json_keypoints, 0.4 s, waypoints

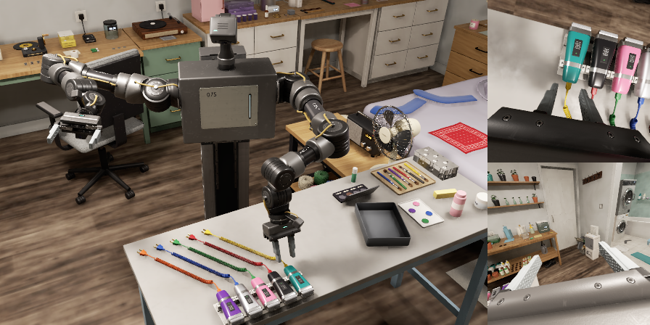R 460 -499 439, 98 -17 -7, -16 -98 13, 110. L 628 125 67, 32 11 -94, 32 -95 0, 41. Camera 1745 -154 1159, -83 11 -54, 13 99 0
{"right": {"points": [342.2, -478.6, 447.0, 470.6, -435.5, 430.6, 449.6, -562.8, 446.9]}, "left": {"points": [589.1, 111.3, 179.6, 637.6, 96.0, 66.7, 618.0, 153.4, 66.8]}}

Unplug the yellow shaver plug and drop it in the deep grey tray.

{"right": {"points": [342.1, -478.2, 446.2, 470.6, -435.3, 429.7, 449.4, -562.6, 445.9]}, "left": {"points": [585.4, 112.7, 137.5, 633.9, 97.8, 24.6, 613.9, 155.0, 24.7]}}
